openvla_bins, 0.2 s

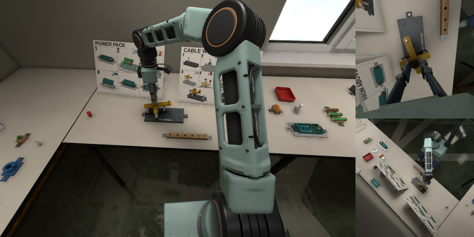R -116 -100 745, 0 65 76, 7 76 -65, 27. Base. Camera 1427, 0 -65 -76

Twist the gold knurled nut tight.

128 128 128 127 186 197 1 128 128 128
